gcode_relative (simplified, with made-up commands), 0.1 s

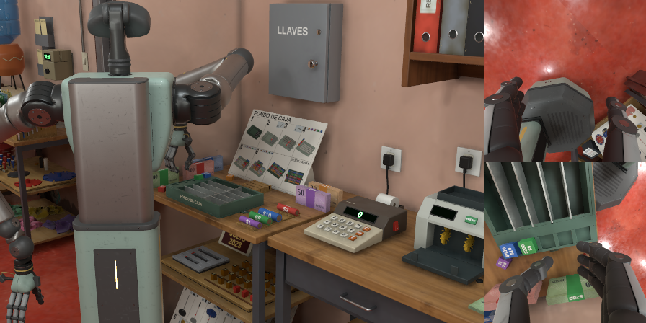R 517 -123 902, -5 0 -100, -55 84 3, 38, tips 0 -28 145, 23 26 146, 0 27 147, -23 26 147. L 134 371 508, 0 0 -100, 97 -25 0, 126, tips 0 76 145, 23 -74 147, 0 -74 147, -23 -74 147. Base. Camera -1659 -319 1518, 96 -2 -26, -2 -100 0

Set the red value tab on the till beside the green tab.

T1 G91 G1 X3.7 Y13.9 Z-8.5 A0.1 B-0.8 C8.9 S37.4
T2 G91 G1 X0.2 Y0.3 Z-0.3
